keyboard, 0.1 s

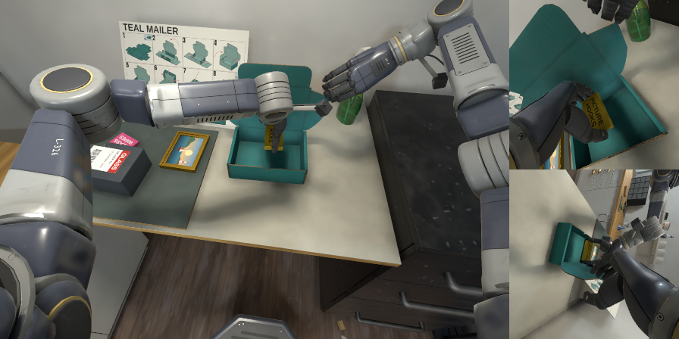R 212 358 536, -42 70 58, -71 14 -69, 40, tips 15 20 124, 21 75 125, 4 75 125, -13 75 122, -27 76 109. L 57 466 477, 0 100 0, -10 0 -100, 78, tips 15 -4 125, 21 -97 126, 4 -97 125, -12 -97 122, -27 -94 107. Base. Head 8 52. Camera 1475, 0 79 61, 100 0 0

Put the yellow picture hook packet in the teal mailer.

L> d9 f6 w2 x15
